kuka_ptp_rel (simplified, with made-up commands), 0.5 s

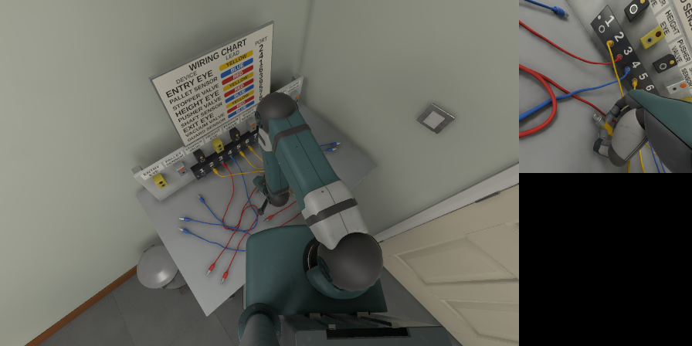R joints -21 75 123 -60 -18, 427 148 -2, 18 -13 -98, 81 59 7, 3, tips 17 33 106, 18 59 108, 6 44 66. Torso joints 859. Camera 5 172 941, 47 -1 -88, -2 -100 0

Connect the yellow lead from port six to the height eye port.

PTP_REL {A1 2.39, A2 1.48, A3 0.08, A4 -1.63, A5 31.75}
GRIP(1.1)
SET_thumb({thumb_x -0.5, thumb_y -1.0, thumb_z 0.3})
SET_index({index_x 0.0, index_y 1.0, index_z 0.3})
SET_middle({middle_x 0.0, middle_y 0.2, middle_z 3.7})
